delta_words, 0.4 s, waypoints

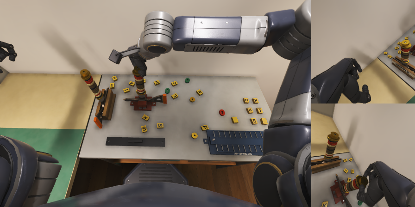R -66 386 369, 0 100 0, -53 0 85, 11, tips 17 29 106, 18 65 108, 6 45 62, -10 43 56, -22 42 51. L -491 326 327, 9 100 -2, -19 0 -98, 26, tips 16 -19 107, 16 -75 108, 6 -44 74, -10 -40 66, -21 -39 59. Base. Head 1 60. Camera 1405, 0 87 50, 100 0 0

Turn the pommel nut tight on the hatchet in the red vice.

R right 1 cw 12 close 11t501504499i501494497m500500500r500499500l501500500 L right 0 close 1t500500501i500500500m500500500r500500500l500500500 B500500500
